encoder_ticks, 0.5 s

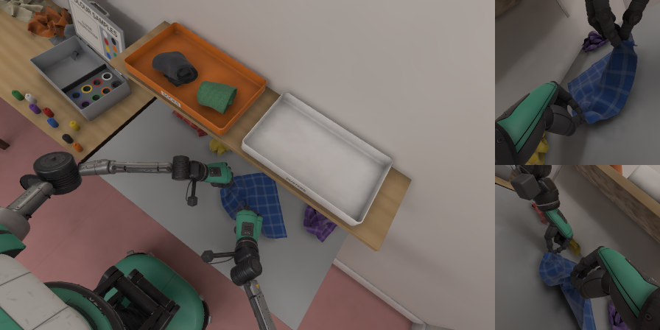R joints 85 69 -94 124 34 -33 53, 515 -134 124, 29 16 -94, 81 48 33, 0, tips 17 45 122, 22 57 126, 5 53 125, -13 48 121, -28 50 109. L joints 65 30 -70 87 52 -43 13, 593 -12 54, 14 -13 -98, -71 68 -19, 0, tips 16 -41 122, 16 -55 124, 7 -45 63, -11 -43 56, -22 -42 51. Torso joints 221. Base. Camera 322 -179 978, 38 15 -91, 58 -81 11
3020,2829,975,3460,2432,1668,2647,0,17,45,122,22,57,126,5,53,125,-13,48,121,-28,50,109,2793,2384,1249,3041,2640,1559,2193,0,16,-41,122,16,-55,124,7,-45,63,-11,-43,56,-22,-42,51,221,0,0,2048

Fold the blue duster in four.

3038,2848,966,3472,2484,1667,2603,0,21,79,100,20,31,113,5,42,119,-13,47,121,-28,50,109,2756,2498,1285,3211,2578,1523,2296,0,21,-76,101,24,-20,101,7,-45,63,-11,-43,56,-21,-41,52,221,0,0,2048
